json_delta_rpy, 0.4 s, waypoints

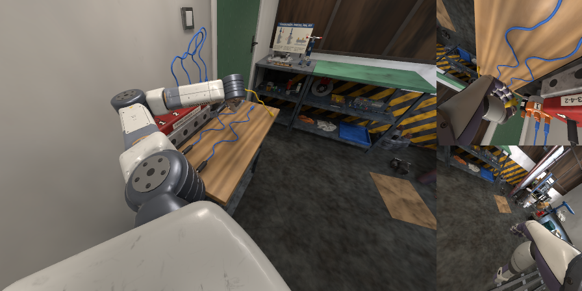R 574 -116 138, 0 0 -100, 100 0 0, 96, tips 15 -12 123, 21 106 124, 4 106 125, -13 107 122, -28 104 102. L 395 638 169, 4 98 -19, -63 18 76, 12, tips 16 -33 124, 22 -60 125, 4 -60 125, -12 -55 121, -28 -56 109. Base. Head 64 43. Camera 86 74 482, 32 65 -69, 90 -44 0

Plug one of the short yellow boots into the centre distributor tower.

{"right": {"position": {"x": -0.1, "y": 0.0, "z": 0.4}}, "left": {"position": {"x": 21.5, "y": 78.8, "z": 23.0}, "rotation": {"roll": 14.0, "pitch": -5.8, "yaw": 0.8}, "grip": 0.00, "thumb": {"thumb_x": 2.6, "thumb_y": -30.1, "thumb_z": -13.1}, "index": {"index_x": -1.7, "index_y": 18.0, "index_z": -7.1}, "middle": {"middle_x": 0.6, "middle_y": 9.7, "middle_z": -4.2}, "ring": {"ring_x": 0.5, "ring_y": 3.8, "ring_z": -1.6}, "little": {"little_x": -0.1, "little_y": -0.6, "little_z": 0.0}}, "base": {"forward": 0.0, "left": 0.1, "turn_left": 0.0}}
